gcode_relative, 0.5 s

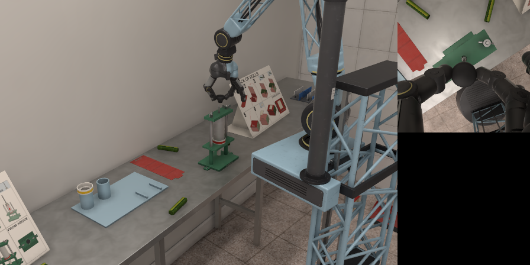R 580 5 1107, 26 -10 -96, -42 -91 -2, 32, tips 0 -28 175, 30 94 176, 0 27 178, -30 95 176. Base. Camera -696 1162 1729, 70 -57 -42, -64 -77 -1

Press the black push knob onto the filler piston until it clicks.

G91 G1 X9.3 Y-3.4 Z-4.6 A0.0 B0.0 C0.0 S17.4
